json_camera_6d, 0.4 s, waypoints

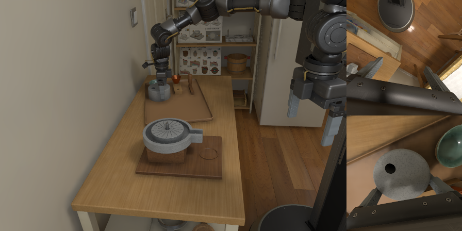R -48 -121 1340, 5 86 50, 5 -51 86, 110. L 303 21 602, 5 86 50, 22 48 -85, 110. Camera 605, -5 -86 -51
{"right": {"position": [-0.048, -0.121, 1.340], "rotation": [-0.997, 0.017, 0.073, 0.054, -0.507, 0.860], "gripper": 0.110}, "left": {"position": [0.303, 0.021, 0.602], "rotation": [0.974, -0.156, 0.162, 0.218, 0.482, -0.849], "gripper": 0.110}}

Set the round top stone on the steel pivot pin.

{"right": {"position": [-0.052, -0.113, 1.345], "rotation": [-0.997, 0.014, 0.070, 0.054, -0.507, 0.860], "gripper": 0.110}, "left": {"position": [0.303, 0.021, 0.602], "rotation": [0.974, -0.156, 0.162, 0.218, 0.482, -0.848], "gripper": 0.110}}
